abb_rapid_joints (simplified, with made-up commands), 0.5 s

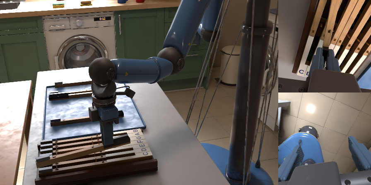R joints 65 -2 112 0 -110 -37, 221 -519 55, 0 0 -100, -48 -88 0, 94. L joints 65 29 78 0 -107 -24, 298 691 105, 0 0 -100, 66 -75 0, 10. Torso joints 665. Base. Camera -57 1472 658, 27 -86 -42, -96 -29 -2
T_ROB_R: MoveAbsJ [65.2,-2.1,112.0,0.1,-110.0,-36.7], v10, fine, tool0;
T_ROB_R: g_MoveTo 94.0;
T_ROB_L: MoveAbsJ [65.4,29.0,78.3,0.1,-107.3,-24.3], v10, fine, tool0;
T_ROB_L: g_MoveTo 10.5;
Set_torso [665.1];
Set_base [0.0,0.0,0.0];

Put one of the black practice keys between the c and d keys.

T_ROB_L: MoveAbsJ [67.8,30.2,75.1,0.1,-105.4,-37.0], v50, fine, tool0;
T_ROB_L: g_MoveTo 0.0;
